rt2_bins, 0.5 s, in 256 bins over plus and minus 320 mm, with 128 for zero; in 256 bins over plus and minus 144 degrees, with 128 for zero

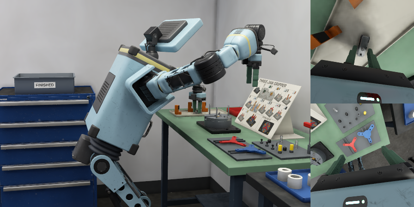R 462 -401 309, 1 0 -100, -27 -96 0, 110. L 524 439 27, 1 1 -100, 44 -90 0, 32. Base. Camera -327 -1887 487, 23 96 -17, 97 -24 1

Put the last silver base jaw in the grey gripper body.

0 128 128 128 128 128 128 0 128 128 128 128 128 128 234 128 128 128
